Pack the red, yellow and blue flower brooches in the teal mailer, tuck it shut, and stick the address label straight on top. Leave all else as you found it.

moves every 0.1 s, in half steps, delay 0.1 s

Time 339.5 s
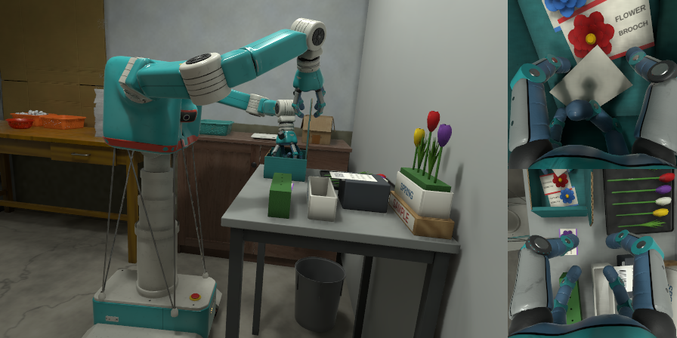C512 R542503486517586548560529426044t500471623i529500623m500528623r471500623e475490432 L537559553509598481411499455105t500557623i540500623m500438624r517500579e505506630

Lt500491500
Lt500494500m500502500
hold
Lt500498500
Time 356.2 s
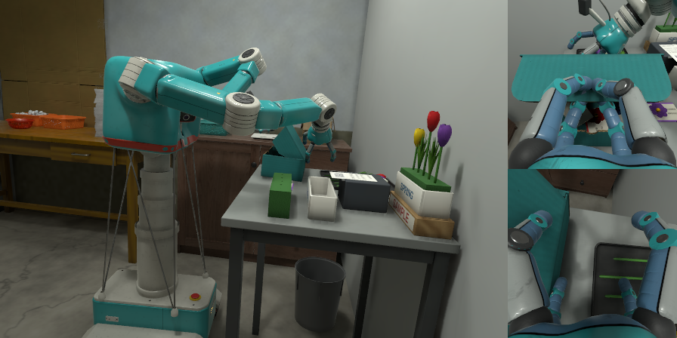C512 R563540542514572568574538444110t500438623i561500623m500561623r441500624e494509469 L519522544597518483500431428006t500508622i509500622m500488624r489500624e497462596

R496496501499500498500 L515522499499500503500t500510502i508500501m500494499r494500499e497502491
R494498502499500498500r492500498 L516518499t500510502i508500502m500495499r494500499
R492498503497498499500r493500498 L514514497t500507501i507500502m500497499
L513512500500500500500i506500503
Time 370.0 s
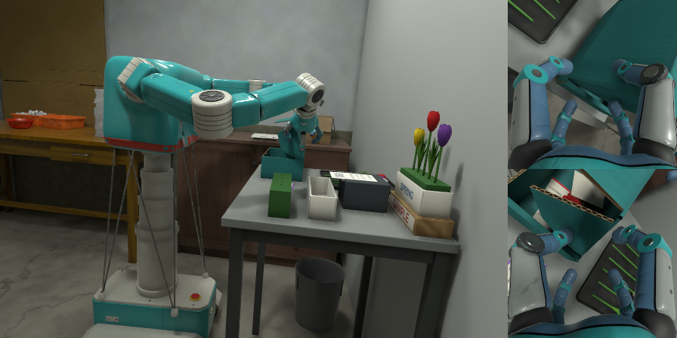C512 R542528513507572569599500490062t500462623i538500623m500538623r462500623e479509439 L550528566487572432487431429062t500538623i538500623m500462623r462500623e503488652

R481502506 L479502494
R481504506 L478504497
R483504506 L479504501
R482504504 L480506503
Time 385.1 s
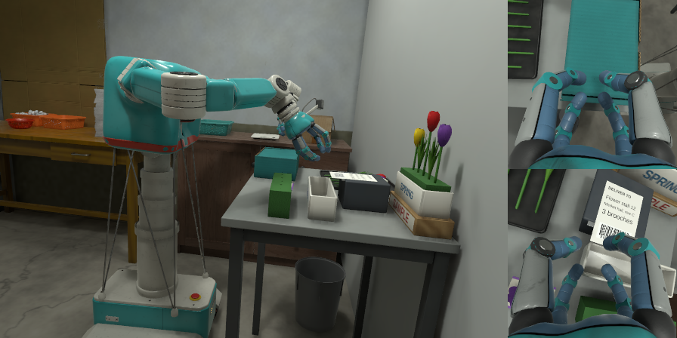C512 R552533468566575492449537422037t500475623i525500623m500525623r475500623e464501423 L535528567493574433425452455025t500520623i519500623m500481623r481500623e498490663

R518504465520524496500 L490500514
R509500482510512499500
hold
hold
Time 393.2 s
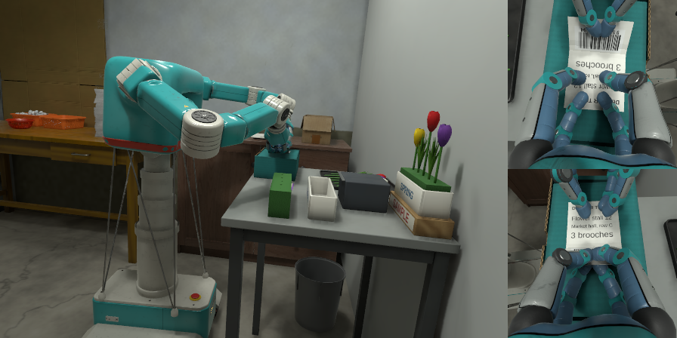C512 R526539532513564576561555443000t500494622i507500622m500508621r492500621e473521438 L530541551494573432425452454022t500520624i519500623m500484621r483500622e502496652

R500500500m501495497r509497495 L494508481m500493503r495500502
Rm501495497r509497495 L493506473m500492503
R500502500r509497494 L492506471m500491504r494500503
Rt500509494m501496498r509497495 L492508471m500491504r493500503
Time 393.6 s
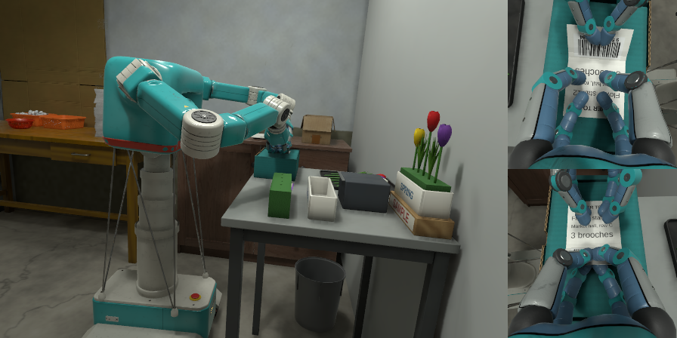C512 R526539532513564576561555443000t500494622i507500622m500508621r492500621e473521438 L529541547494573432425452454022t500520624i519500623m500484621r483500622e504496649

R498502501i488500493m501495497r509497495 L492508471m500490504r493500503
R499502503t500511493i486500491m501493496r511497493 L493508473m500490504r493500503
R499502503t500512493i484500490m501491495r513497493 L494510481m500489504r492500503
Rt500512492i484500489m501491495r513497492 L495510491
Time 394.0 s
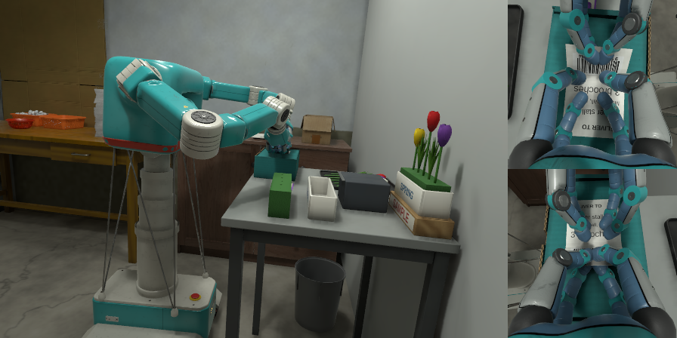C512 R525540532513564576561555443000t500495622i507500622m500508620r492500621e473521438 L529541542494573432425452454024t500520624i519500623m500483622r482500623e505496645

Rm501491495r513497492 Lm500489504
Rm501491495r513497492 Lm500488504r492500503
Rr513497492
Rt500506496i492500495m500495497r507498496 Lr492500503
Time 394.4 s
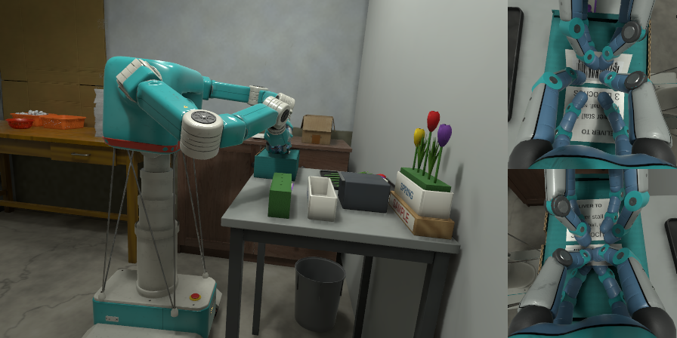C512 R525540532513564576561555443000t500495622i507500621m500507620r493500621e473521438 L529541542494573432425452454024t500520624i519500623m500482622r481500623e505496645

R499496504t500500501i499500500m500499500r501500500 Lm500487504
R500494506t500499500i501500500m500502500r498500500 L497510497r491500503
R500494506t500497500i502500500m500503500r497500500 L497508497m500486504
R498494501t500497499i503500499m500504500r496500500
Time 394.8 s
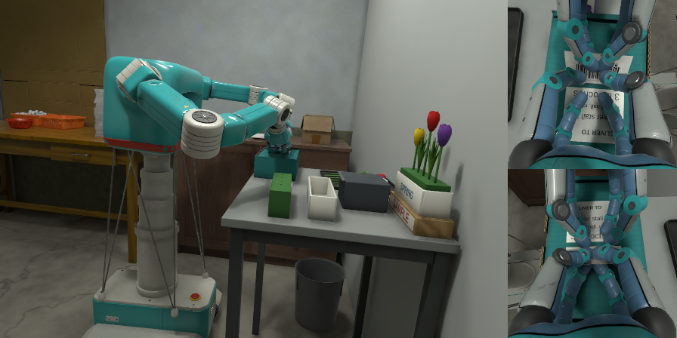C512 R526539533513564576561555443003t500493622i509500622m500509620r491500621e474521438 L529541542494573432425452454024t500520623i519500623m500482623r481500623e505496644

R496494489t500489500i508500500m500510501r490500501 Lm500486504
R494492477t500481501i514500501m500516502r481500502 Lm500486504
R492492469m500513502r479500501 Lr492500502
R491488467t500490501i509500501r482500500
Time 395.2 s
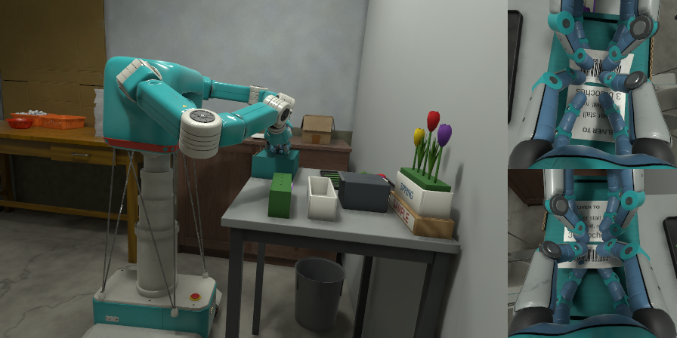C512 R525539529513564576561555443032t500477623i520500623m500522622r477500623e471520436 L528541541494573432425452455025t500520623i519500623m500481623r480500624e505496644

R492484465t500498500m500502501r486500499
R493474460t500501500 Lr493500502
R492460456r494500499
R490450453i501500500r498500499 L498512501
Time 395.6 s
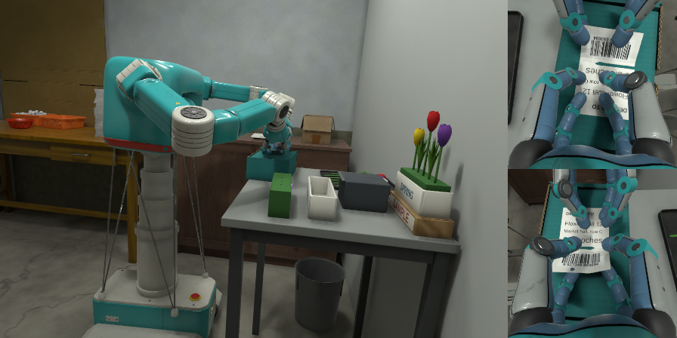C512 R524534522513564576561555443036t500475623i524500623m500524623r464500623e468517431 L528541541494573432425451455025t500520623i519500623m500481623r479500624e505496644

R492440450r502500499 L496512489
R492436450r506500499 L493512479m500486504
R493444454r507500499 L492512469r494500502
R494454462r507500500 L492512463m500487503
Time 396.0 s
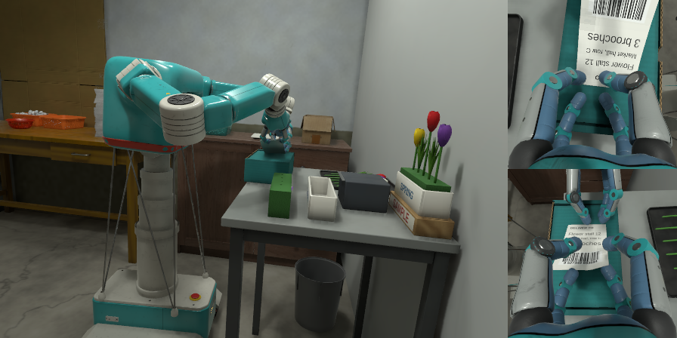C512 R522522512513564576561555443036t500475623i525500623m500524623r467500623e464510425 L528541537494573432425452454026t500520623i519500623m500480623r479500624e506495640

R496466470r507500500 L491512461r495500502
R497478480 L490512463
R499490492m500501500r504500500 L489512468
L492512475
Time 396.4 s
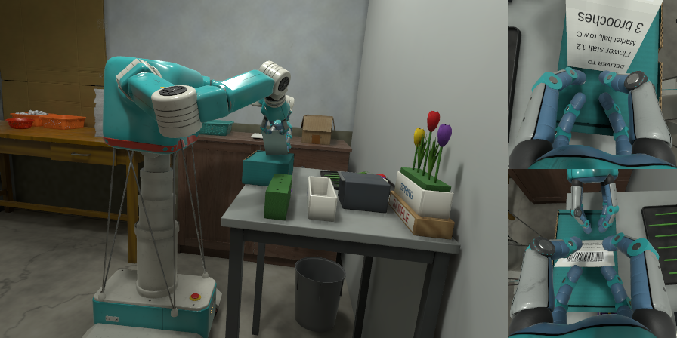C512 R521518508513564576561555443036t500475623i525500623m500524623r474500623e462508423 L526541530494573432425452454027t500520623i519500623m500479623r479500624e507495634

R500498500 Lr496500501
Rr501500501
hold
Rr500500501 Lm500489504r497500501
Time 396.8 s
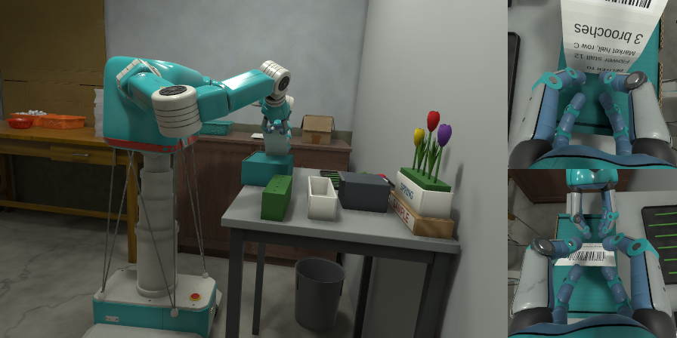C512 R521518508513564576561555443036t500475623i525500623m500525623r475500623e462508423 L526541528494573432425452454027t500520623i519500623m500479623r479500624e507495633

hold
Rr499500500
R502500499 Lr498500501
Rr499500500
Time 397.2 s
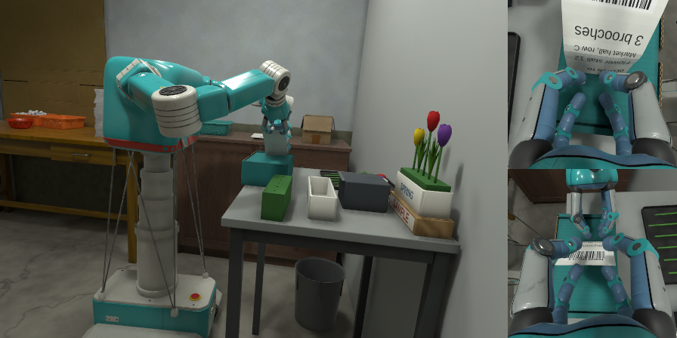C512 R521518508513564576561555443036t500475623i525500623m500525623r474500624e462508423 L526541528495573432425452454027t500520623i519500623m500479623r479500624e507495633

Rr499500500 Lm500490504
Rr499500500
Lr499500500
R500498500r499500499
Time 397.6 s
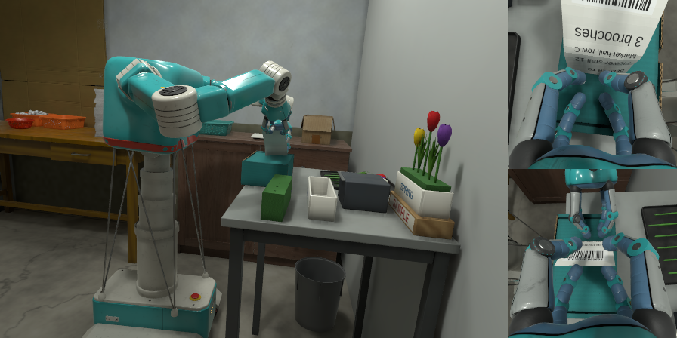C512 R521518508513564576561555443036t500475623i525500623m500525623r474500624e462508423 L526540528495573432425452454027t500520623i519500623m500480624r479500624e507495633

R503496509 L500514506m500490503
R508494518 L506512517
R513492525r499500500 L511512528501500502500r499500500
R515490531 L514510535
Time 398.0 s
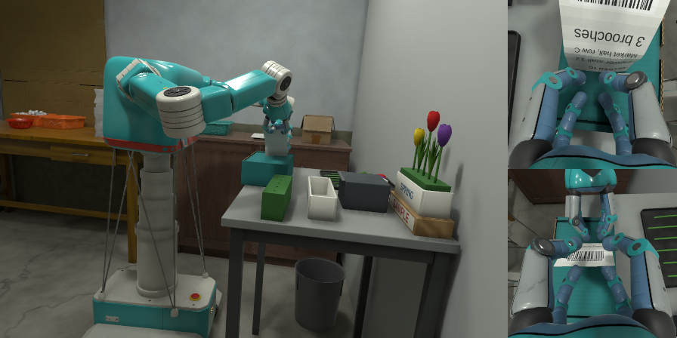C512 R523517511513564576561555443036t500475623i525500623m500525623r473500623e466508426 L527541531494573432425452455024t500520623i519500623m500482623r481500623e506496635

R514492529 L513510534r498500501
R512492523 L513510527m500486504
R506494513 L508510518
Lm500485504
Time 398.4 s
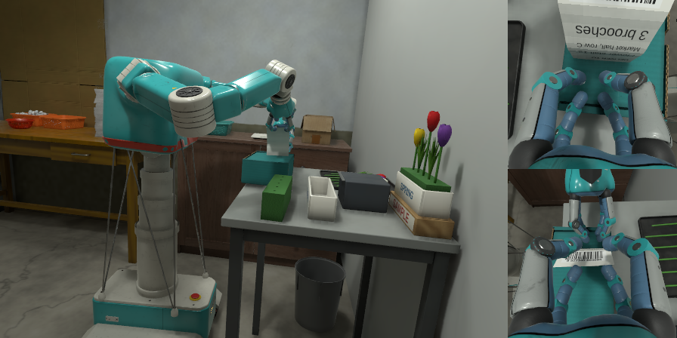C512 R525516516513564576561555443036t500475623i525500623m500525623r473500623e470507429 L530541535494573432425452455024t500520623i519500623m500482623r481500623e506497639

Rr500500501
Lm500485504r496500502
L500508506m500484504
R497492499r501500500 Lm500484503
